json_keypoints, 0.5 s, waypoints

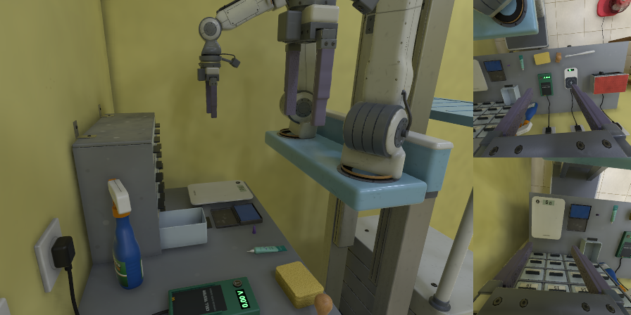R 567 -221 314, 0 0 -100, 0 100 0, 80. L 516 307 393, 0 0 -100, 0 100 0, 80. Camera 719 700 461, -24 -92 -31, -97 25 1
{"right": {"points": [567.2, -221.4, 433.5, 567.2, -271.4, 313.5, 567.2, -171.4, 313.5]}, "left": {"points": [515.6, 306.9, 513.4, 515.6, 356.9, 393.4, 515.5, 256.9, 393.4]}}

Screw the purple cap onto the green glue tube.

{"right": {"points": [560.4, -199.2, 410.7, 562.2, -242.8, 290.7, 558.3, -155.7, 290.7]}}
